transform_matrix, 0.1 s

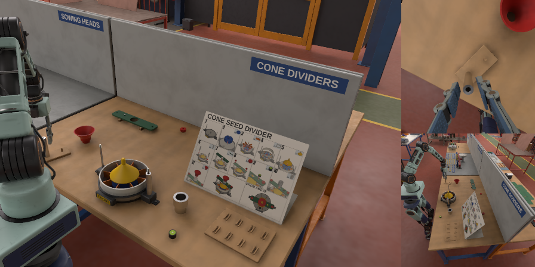R 340 449 952, -1 0 -100, 71 -71 -1, 38. Base. Camera -275 -724 1714, 72 46 -52, 56 -83 5
matrix: 0.707 0.707 -0.005 0.340 0.707 -0.707 0.002 0.449 -0.002 -0.005 -1.000 0.952; gripper: 0.038
base: 0.000 0.000 0.000

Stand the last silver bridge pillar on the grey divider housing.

matrix: 0.707 0.707 -0.004 0.340 0.707 -0.707 0.004 0.449 0.000 -0.006 -1.000 0.947
